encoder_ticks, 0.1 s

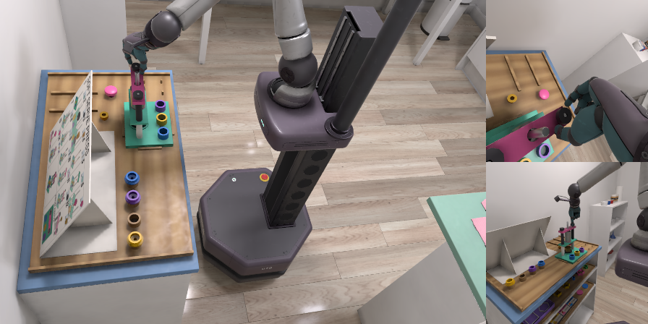R joints 52 31 59 110 -77 57 102, 523 -116 225, -1 -1 -100, 59 -81 1, 23, tips 15 21 125, 15 74 125, 6 43 74, -10 40 65, -21 39 59. Torso joints 728. Base. Camera 546 880 1116, -25 -55 -79, -97 19 17
2635,2403,2722,3304,1170,2696,3206,23,15,21,125,15,74,125,6,43,74,-10,40,65,-21,39,59,728,0,0,2048

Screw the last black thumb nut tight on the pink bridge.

2818,2418,2825,3354,1147,2470,2867,22,15,21,125,16,74,125,6,44,74,-10,41,65,-21,39,59,728,0,0,2048
